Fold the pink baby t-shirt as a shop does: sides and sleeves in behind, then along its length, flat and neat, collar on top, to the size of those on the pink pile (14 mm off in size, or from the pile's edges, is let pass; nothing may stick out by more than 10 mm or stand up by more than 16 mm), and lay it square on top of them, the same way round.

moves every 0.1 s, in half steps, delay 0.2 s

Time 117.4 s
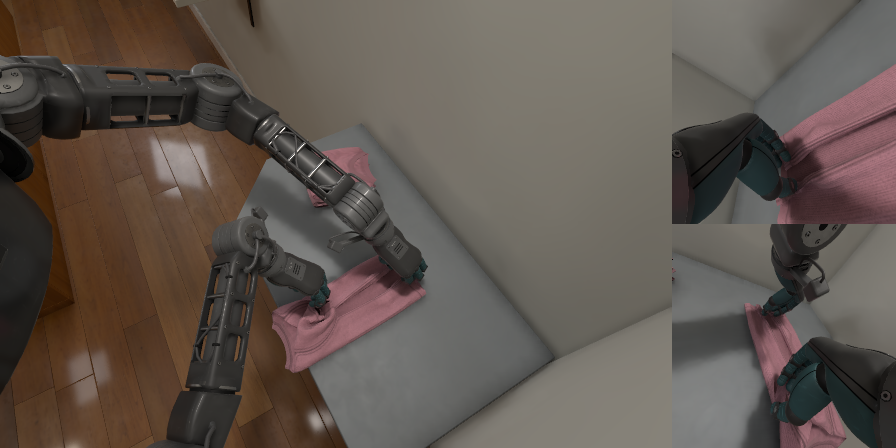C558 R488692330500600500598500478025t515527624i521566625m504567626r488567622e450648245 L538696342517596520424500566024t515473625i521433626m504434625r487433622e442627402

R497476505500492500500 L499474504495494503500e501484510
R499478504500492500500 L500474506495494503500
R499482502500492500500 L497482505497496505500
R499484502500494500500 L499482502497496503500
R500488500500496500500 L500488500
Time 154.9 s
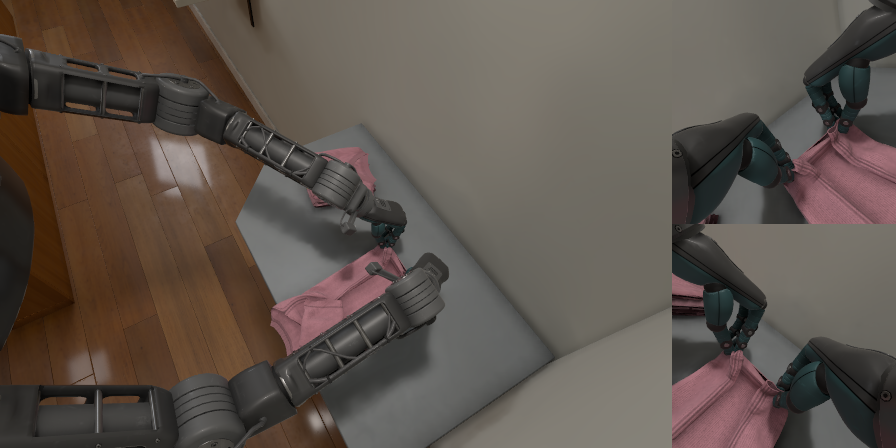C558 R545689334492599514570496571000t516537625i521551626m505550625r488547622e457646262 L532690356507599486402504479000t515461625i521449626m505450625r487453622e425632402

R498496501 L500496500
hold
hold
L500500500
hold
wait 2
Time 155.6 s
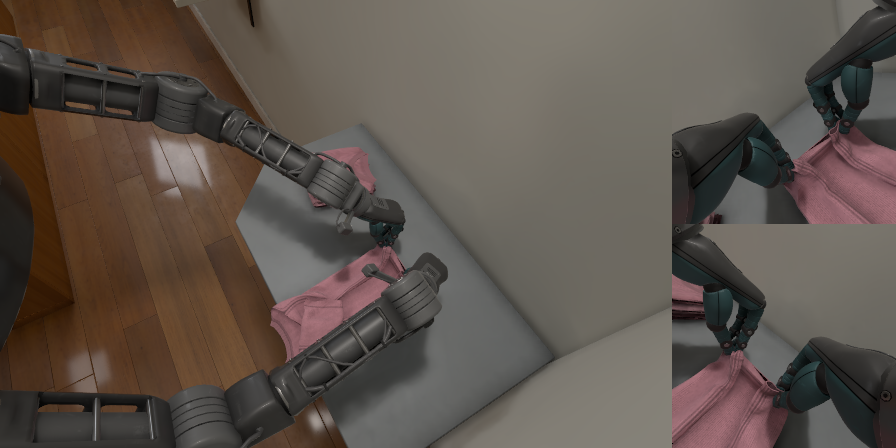C558 R544687333494599516570493571000t516537625i521551626m505550625r488547622e456647258 L531688356510599486403507478000t515461625i521450626m505450625r487453622e424632404

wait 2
R498496499 L498496499499500498500
R495492497502500499500 L495492497
R492484494503500497500 L490484494501498496500
R487476491505500495500 L487476491502498493500
R479468485507502494500 L480468487503498489500
R474464482510502491500 L474464486503498487500
R470464481512502491500 L468462482503498487500
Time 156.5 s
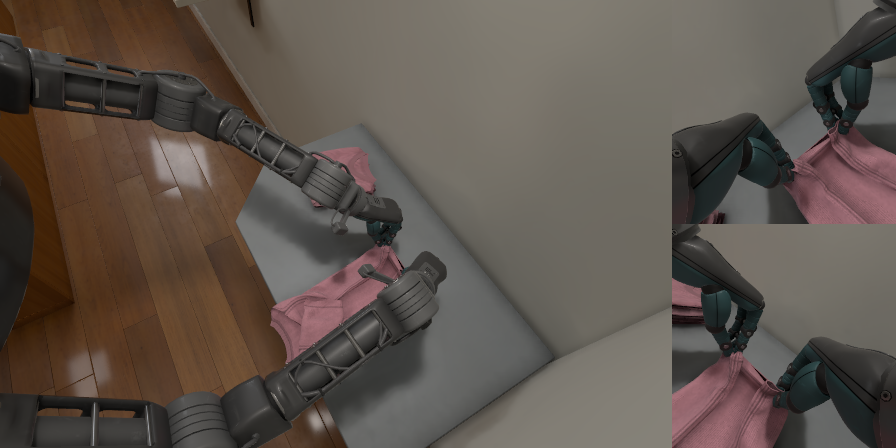C558 R543684332495598517570491571000t516537625i521551626m505550625r488547622e454649256 L530685355512598486403509478000t515461625i521450626m505450625r487453622e423633406

R468464480512502491500 L468462480503498487500e485502523
R465466478511504489500 L465466476504498484500e486504518
R465470476511504489500 L463472479504498484500
R462476473511502489500 L460476475504498482500
R460480473513502488500 L460478473504498482500
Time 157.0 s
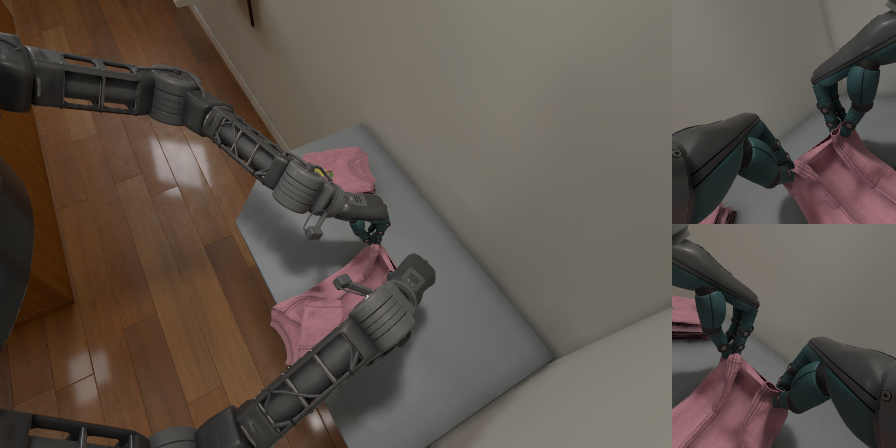C558 R535673327506596528570477567000t516537625i521551626m505550625r488547622e446656245 L522674350526596490406523476000t515461625i521450626m505450625r487453622e418634412

R457480472513502486500 L457482470504498482500
R455482471513502486500 L455484471506498482500
R454484469513500486500 L453486471506498482500e486514502
R452488469513500486500 L453488471506498482500e487514499
R452492469513502486500 L453492471506498482500e486516495
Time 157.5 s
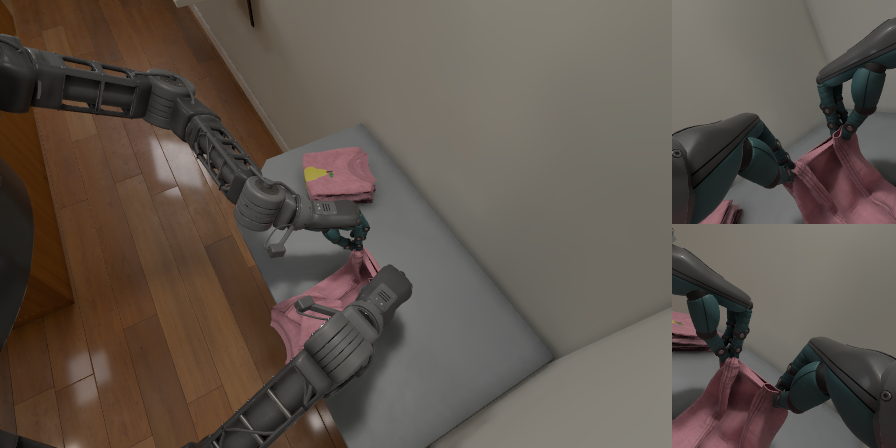C558 R524667320518591538568461562000t516537626i521551626m505549625r488547622e433661234 L512669343542591494411539476000t515461625i521450626m505450625r487453622e413639413

R454498469513502486500 L452498469506498482500e488520493
R454502469513500486500 L452502469506500482500e487520491
R455506471513500486500 L455506471506500482500e487522489
R455508471513502486500 L455510471506498482500e488522485
R455514473511502487500 L455516471506498484500
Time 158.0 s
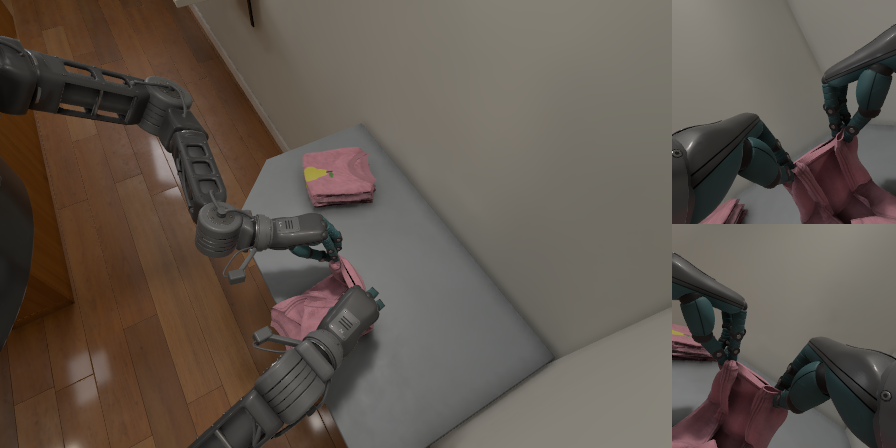C558 R512665312529583548562445556000t516537626i521551626m505549625r488547622e416664222 L500667336556583499419555477000t515461625i521450626m505450625r487453622e410644412

R460516473509500487500 L460514473507500486500
R467516478510500489500 L467514478505500486500
R474514482508500492500 L474514482503500489500
R480512487505500495500 L478514487504500493500
R485510491503500495500 L485508491503500495500
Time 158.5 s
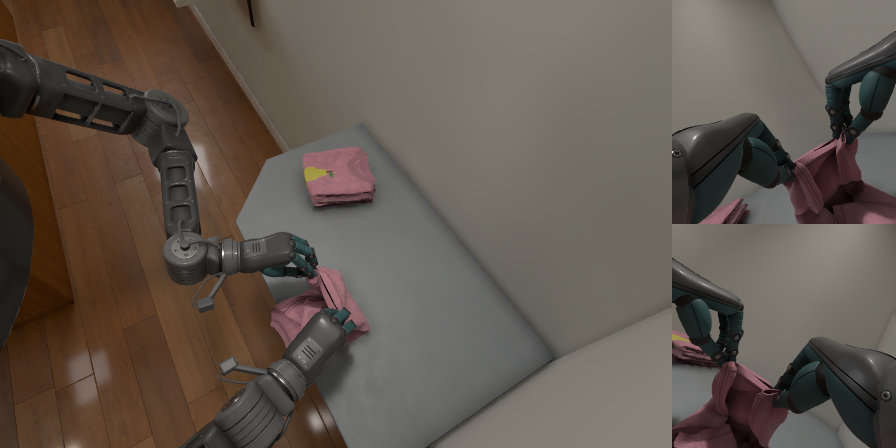C558 R502668305539573555555433550000t516537626i521551626m505549625r488547622e401660211 L489669329568573503429567479000t515460625i521450626m505450625r487453622e407649408

R493506496 L493506496
hold
hold
R498500501 L500500500
hold
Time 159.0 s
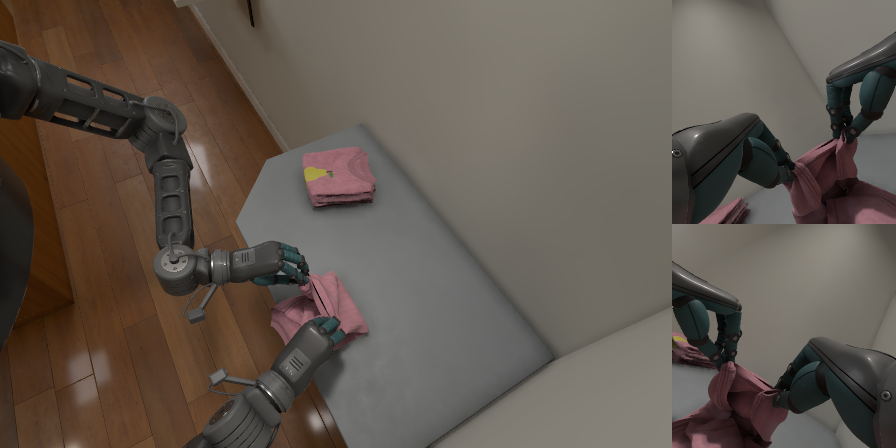C558 R499670303542571557553430548000t516537625i521551626m505549625r488547622e399656205 L486671327571571505431570480000t515460625i521450626m505450625r487453622e405651407

hold
hold
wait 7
Re486512518
Re474524534
Re469530546
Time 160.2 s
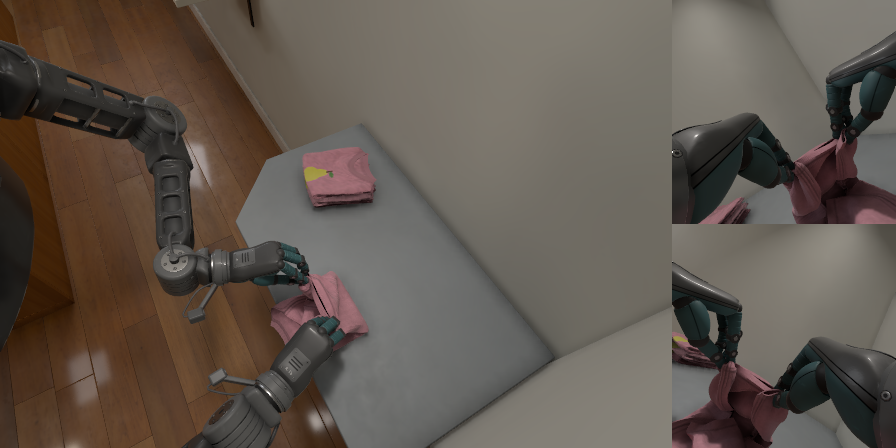C558 R499670303542571557553430548000t516537625i521551626m505549625r488547622e399656205 L486671327571571505431570480000t515460625i521450626m505450625r487453622e405651407

Re468532550
Re469532556
Re478522541
hold
hold
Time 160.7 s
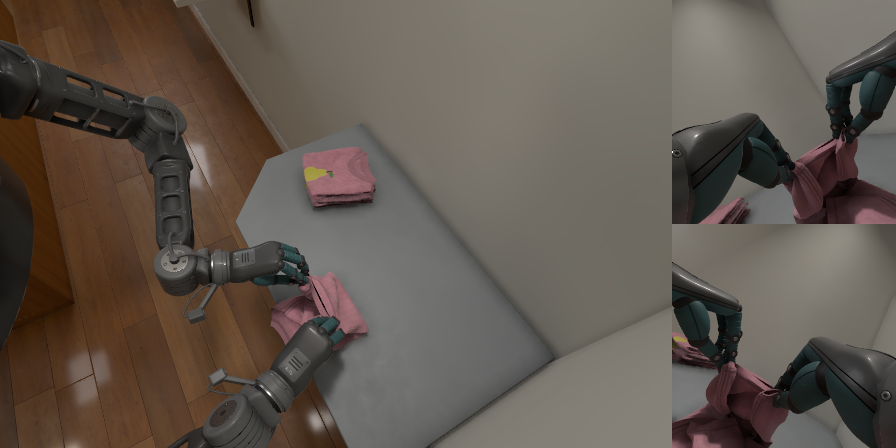C558 R499670303542571557553430548000t516537625i521551626m505549625r488547622e391663216 L486671326571571505431570480000t515460625i521450626m505450625r487453622e405651407

hold
hold
hold
hold
hold
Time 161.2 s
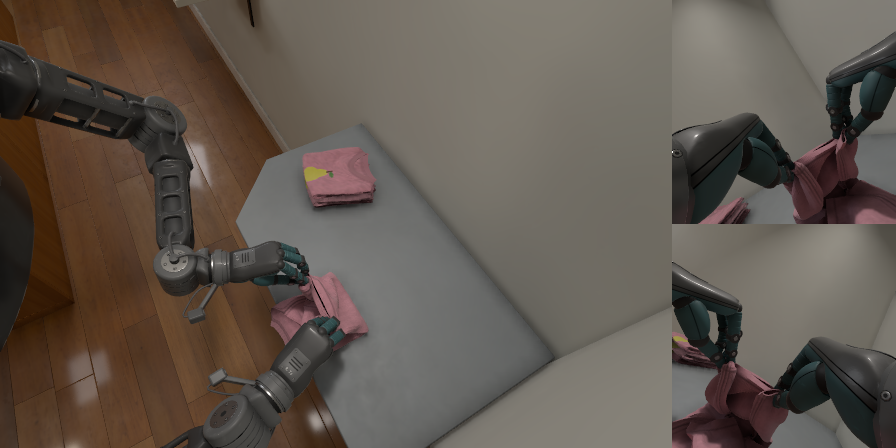C558 R499670303542571557553430548000t516537625i521551626m505549625r488547622e390664219 L486671326571571505431570480000t515460625i521450626m505450625r487453622e405651407

R498502499502500499500 L497502497501500498500
R493506496503500497500 L492504494501500496500
R485512490505500495500 L483510490500500494500e498504494
R478516487507498494500 L476518488502500491500e496506493
R473522484509498494500 L473522484503500487500
R473528482510500491500 L471526483503500487500
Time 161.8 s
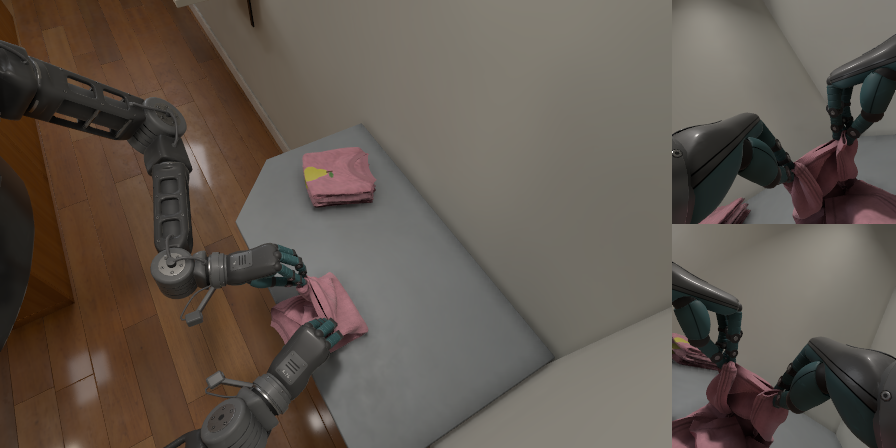C558 R497671302543568559551428547000t516537625i521551626m505549625r488547622e389663216 L484672325572569505433572481000t515460625i521450626m505450625r487453622e405652406

R471530483510502491500 L471530483503500487500
R471530485510502491500 L472532487501500489500
R473532484508500492500 L474534486501500489500
R477532483508500492500e459506548 L477534483501500489500
R480532487507502494500e473500524 L480532487501498489500
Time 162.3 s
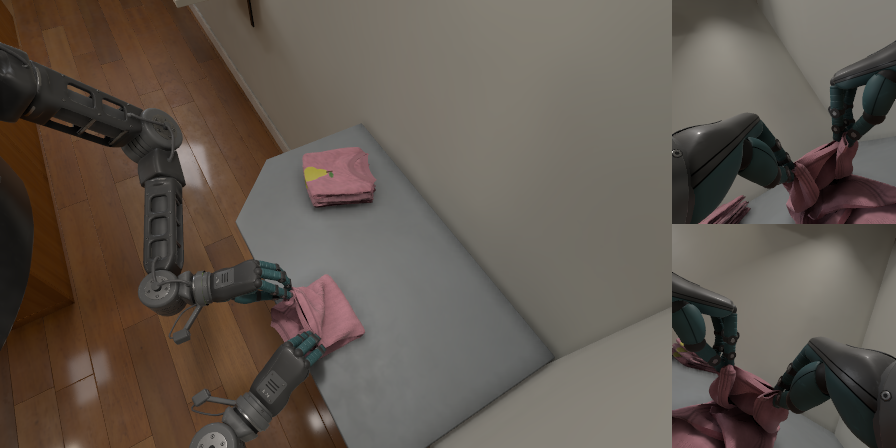C558 R490678298547560564546421540000t516537625i521551626m505549625r488547622e375663222 L477679321580560506442579482000t515460625i521450626m505450625r487453622e402656402

R485528490507502496500e484498509 L483528490502498491500
R490520492503500497500e492498500 L490520492
R495512495501500498500e497498497 L495512495501500498500
R498506499e501498496
hold
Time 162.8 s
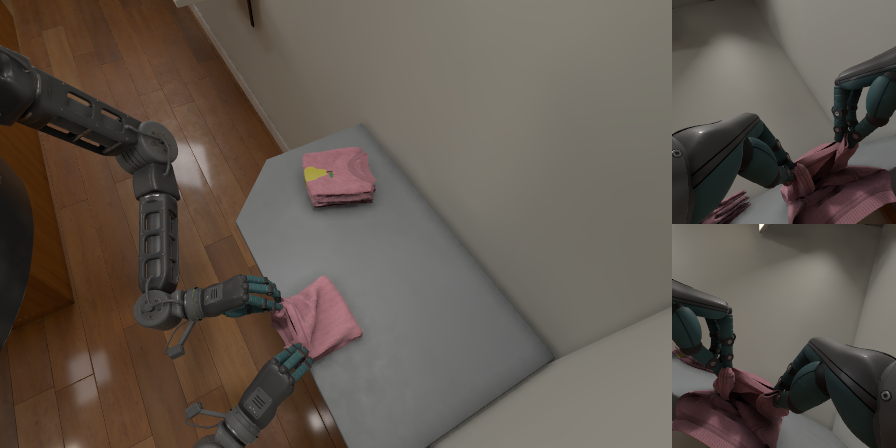C558 R485685295551553568542416535000t516537625i521551626m505549625r488547622e368664229 L472686318584553508449584483000t515460625i521450626m505450625r487453622e399659397

hold
hold
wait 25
R498502499502500499500 L498504499499500498500
R495506497e499498498 L495508497
R491512496503500497500e496498499 L491512496501500496500
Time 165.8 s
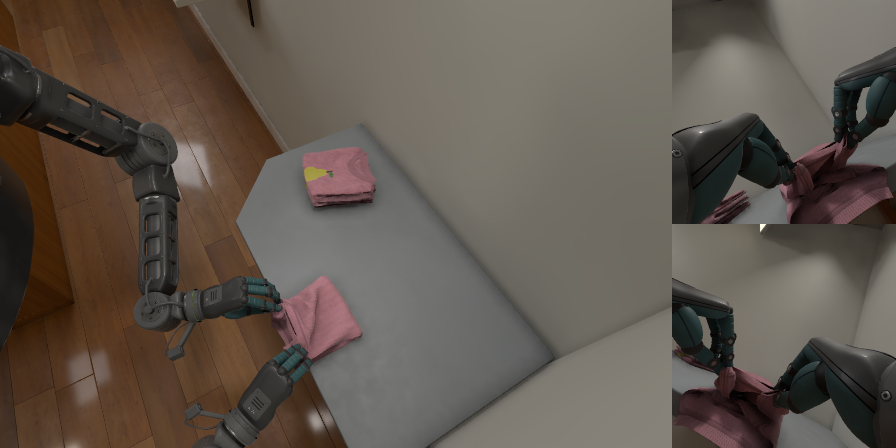C558 R485686295551553568542416534000t516538625i521551626m505549625r488547622e368663229 L472687318584553508449584483000t515460625i521450626m505450625r487453622e399659397

R488518495505500495500e494500508 L488516493500500494500
R488522495505500495500 L488522495500500492500
R488522495505502497500 L488522495500498492500
R493520496505502497500 L491522496502498493500
R493518498505500497500 L493518496e503502489
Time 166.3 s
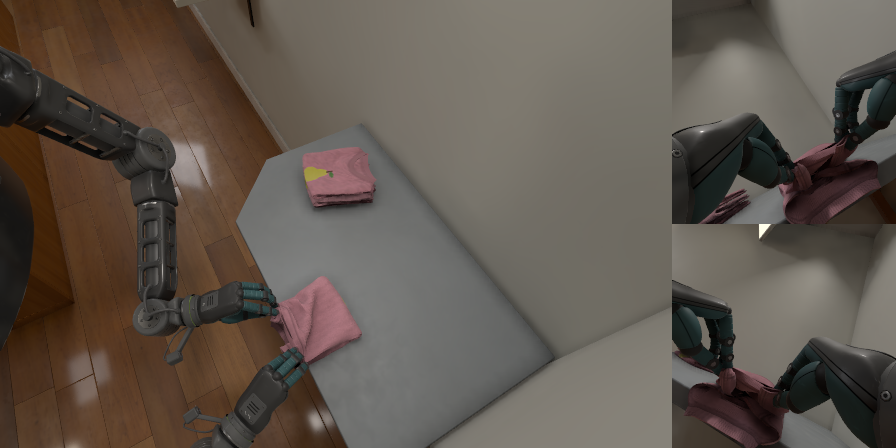C558 R483689294553549569539413532000t516538625i521551626m505549625r488547622e367663230 L470690317587549508453587483000t515460625i521450626m505450625r487453622e398661394

R498514499 L498512499501500498500
R499508498 L500506500
L500504500
hold
hold
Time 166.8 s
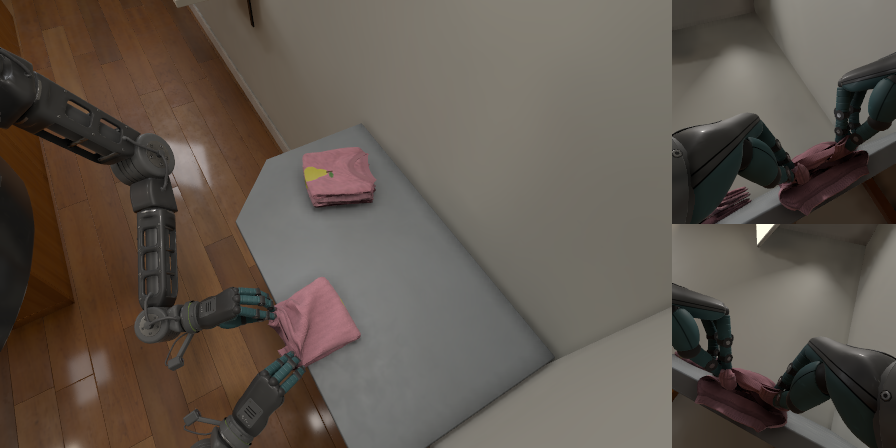C558 R481693293554545571537412528000t516538625i521551626m505549625r488547622e366664235 L468694316589545509456588484000t515460625i521450626m505450625r487453622e398662391

hold
hold
hold
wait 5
L500500500499500498500
hold
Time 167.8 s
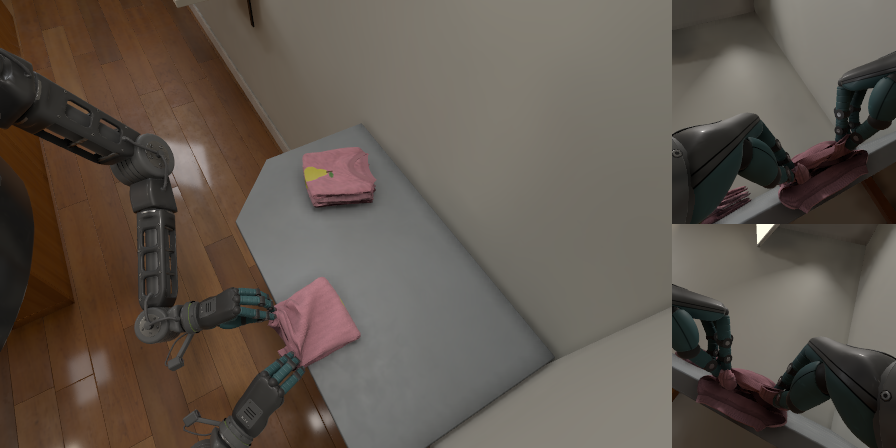C558 R481693293554546571537412528000t516538625i521551626m505549625r488547622e366664235 L468694316588546509456588484000t515460625i521450626m505450625r487453622e398662391

hold
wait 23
Rt502527488i498485493m500497497r499504500 Lt503475488i499513494m500504497r500496500
Rt500507496i500501499m499508500r500510500 Lt501494496i500497499m500493500r499486501
Rt500492499i501510500m499514501r500514500 Lt500510499i499486501m500486501r500485501
Rt500488500i503509499m499515501r500516501 Lt500514500i496488499m500485501r500485500
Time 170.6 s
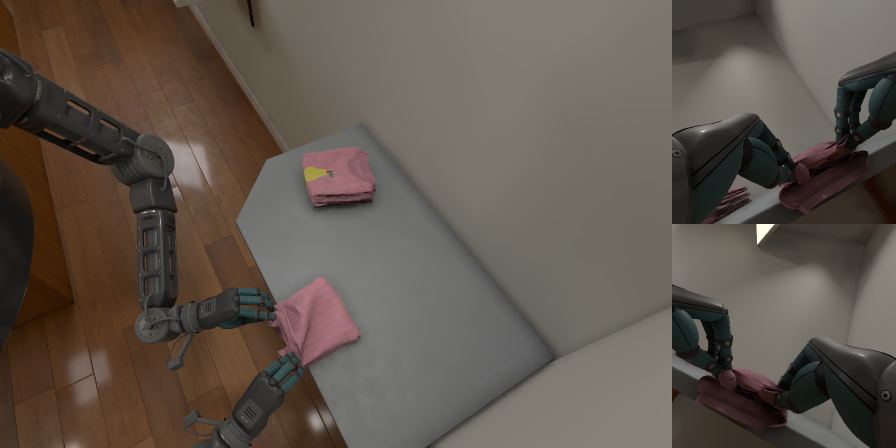C558 R481693293554546571537412528000t515539625i518553626m505550625r487549622e366664235 L468694316589545509457589484000t515460625i524450625m504449624r487451622e398662391

Rt500485500i502514499m500511500r500511500 Lt501516501i498485499m500489500r501492499
Rt500493500i501508500m500505500 Lt500507501i499493500m500496500
Rt500498500i500504500m500501500 Lt500501500
Rt500501500 Lr500499500
R500498500 L500498500i500501500
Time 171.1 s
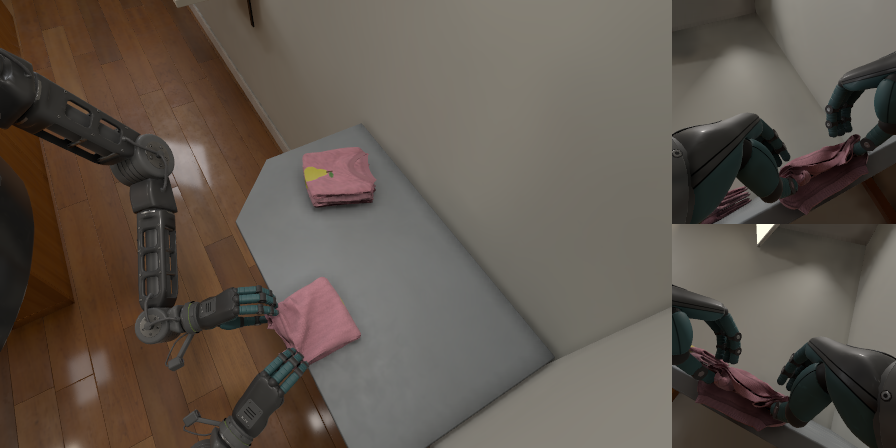C558 R481693293554546571537412528026t515526624i521567625m504567625r487567622e366664235 L468694316589545509457589484026t515474624i521433625m504433625r487434622e398662391

R501496502t500501500i500499500 L500496500
R501496502499500498500
R500496500 L502496501
R500496500 L502496501
R500496500 L500496500
hold
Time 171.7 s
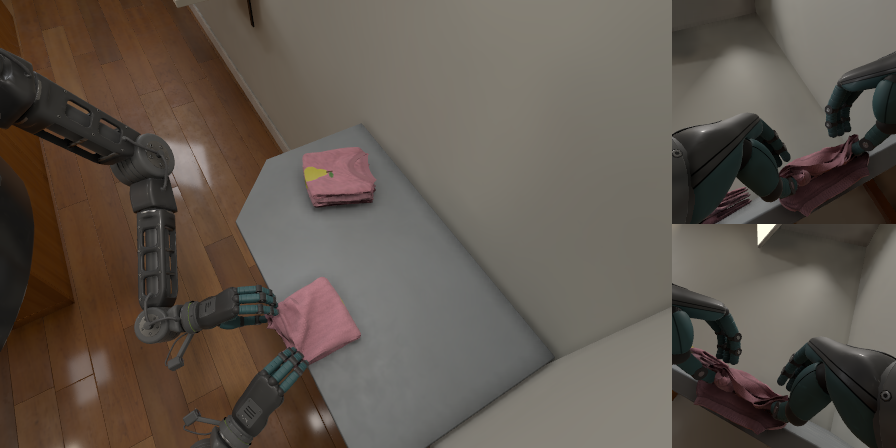C558 R481693293555545570537411529024t515527624i521566625m504567625r487567622e366664235 L468694316589545509457589484024t515473624i520433625m504433625r487433622e398662391

R500498500 L500498500
hold
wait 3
L498500499
R499500498 L493500498
R497500497 L486500495
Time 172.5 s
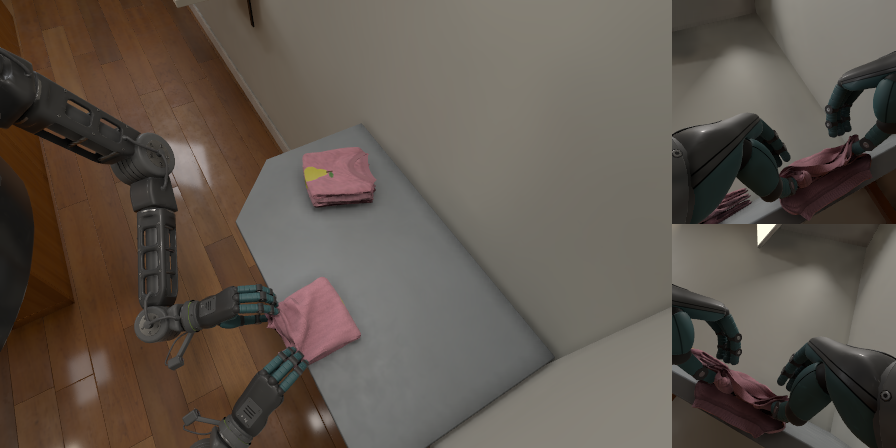C558 R481692293555545570537411529024t515527624i521566625m504567625r487567622e366664235 L469693316589545509457589484024t515473624i520433625m504433625r487433622e398662392

R494500493 L482500494
R492500492 L478498495
R490500492 L476496496501500502500e480510503
R490500492 L479490497500500506500e472512510
R489500490 L481482499499502511500e475506515
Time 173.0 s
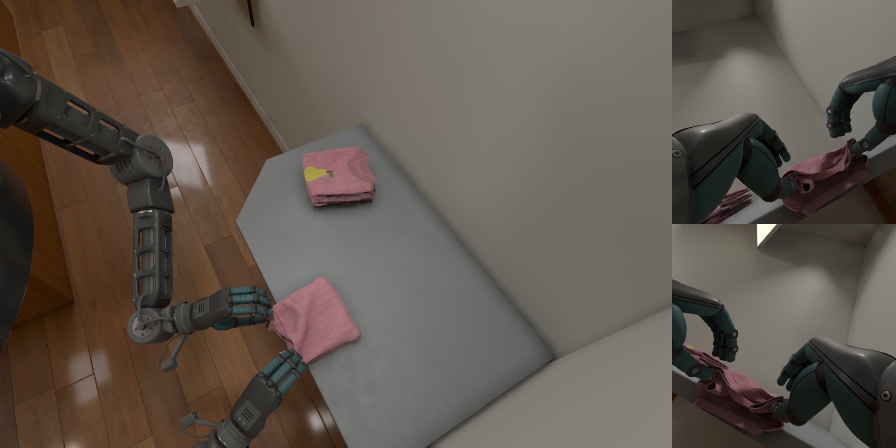C558 R480692292555545570537411529024t515527624i521566625m504567625r487567622e365664234 L465693315589545509457589483024t515473624i520433625m504433625r487433622e397662392

R489498490 L486470502498502515500e487498522
R492498492 L492464502496502518500e498494523
R492498492 L499464502496502518500
R492498492 L505468503498502517500
R492498494 L512470505498502515500
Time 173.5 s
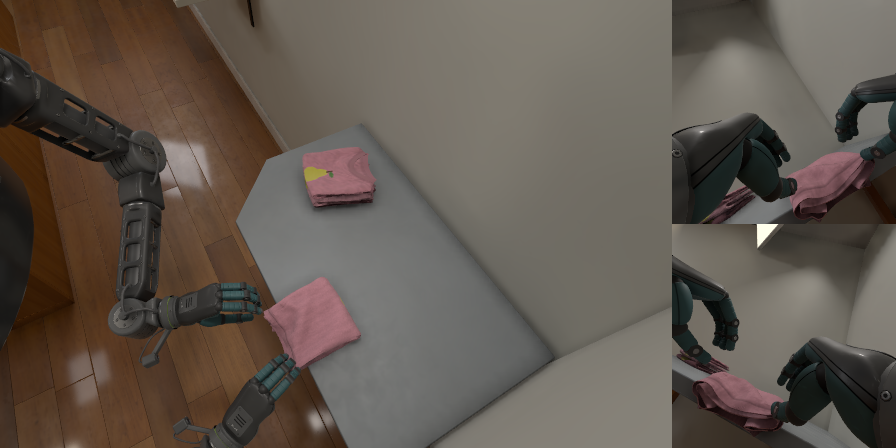C558 R478692290555545570537411529024t515527624i521566625m504567625r487567622e362662233 L460687315583555507447583483024t515473624i520433625m504434625r487433622e392663396

R495496495 L517470508497502513500
R495496495 L520474511497500513500
R495498495 L522476513499500511500
R497498497 L522480511498502509500
R499498498 L517486510498502507500
